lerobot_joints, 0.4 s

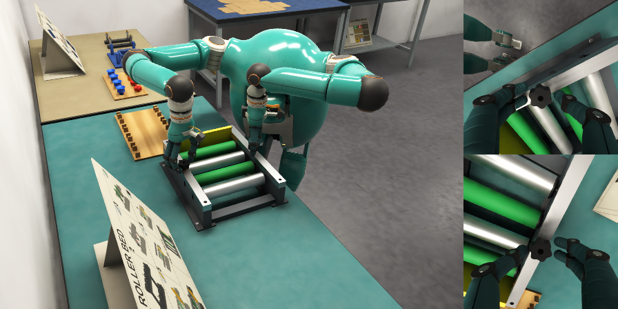R joints 113 56 -70 90 -84 96 -104, 549 -130 108, 1 0 -100, 96 -28 1, 41, tips 0 -29 146, 12 29 146, -12 28 147. L joints 122 50 -75 120 -77 87 112, 380 30 107, 0 -1 -100, 97 26 0, 41, tips 0 30 146, 12 -28 147, -12 -29 146. Torso joints 389. Base. Camera 1360 319 765, -78 -29 -56, -36 93 2
{"right_j1.pos": 112.7, "right_j2.pos": 55.7, "right_j3.pos": -69.6, "right_j4.pos": 90.3, "right_j5.pos": -84.0, "right_j6.pos": 95.6, "right_j7.pos": -103.6, "right_grip.pos": 32, "right_thumb_x.pos": 0.0, "right_thumb_y.pos": -29.3, "right_thumb_z.pos": 145.8, "right_index_x.pos": 11.5, "right_index_y.pos": 28.7, "right_index_z.pos": 146.3, "right_middle_x.pos": -11.5, "right_middle_y.pos": 28.5, "right_middle_z.pos": 146.6, "left_j1.pos": 122.0, "left_j2.pos": 50.0, "left_j3.pos": -75.1, "left_j4.pos": 119.7, "left_j5.pos": -77.1, "left_j6.pos": 87.2, "left_j7.pos": 111.5, "left_grip.pos": 33, "left_thumb_x.pos": 0.0, "left_thumb_y.pos": 30.0, "left_thumb_z.pos": 145.7, "left_index_x.pos": 11.5, "left_index_y.pos": -28.2, "left_index_z.pos": 146.7, "left_middle_x.pos": -11.5, "left_middle_y.pos": -28.6, "left_middle_z.pos": 146.2, "t1.pos": 388.8, "forward.pos": 0.0, "left.pos": 0.0, "turn_left.pos": 0.0}

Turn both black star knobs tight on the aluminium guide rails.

{"right_j1.pos": 112.3, "right_j2.pos": 55.3, "right_j3.pos": -68.8, "right_j4.pos": 89.9, "right_j5.pos": -84.1, "right_j6.pos": 96.3, "right_j7.pos": -141.9, "right_grip.pos": 21, "right_thumb_x.pos": 0.0, "right_thumb_y.pos": -19.9, "right_thumb_z.pos": 145.8, "right_index_x.pos": 11.5, "right_index_y.pos": 22.4, "right_index_z.pos": 146.3, "right_middle_x.pos": -11.5, "right_middle_y.pos": 21.0, "right_middle_z.pos": 146.5, "left_j1.pos": 124.3, "left_j2.pos": 50.3, "left_j3.pos": -77.6, "left_j4.pos": 119.8, "left_j5.pos": -76.3, "left_j6.pos": 85.4, "left_j7.pos": 150.8, "left_grip.pos": 21, "left_thumb_x.pos": 0.0, "left_thumb_y.pos": 20.7, "left_thumb_z.pos": 145.7, "left_index_x.pos": 11.5, "left_index_y.pos": -20.7, "left_index_z.pos": 146.7, "left_middle_x.pos": -11.5, "left_middle_y.pos": -21.0, "left_middle_z.pos": 146.9, "t1.pos": 388.6, "forward.pos": 0.1, "left.pos": 0.0, "turn_left.pos": 0.0}
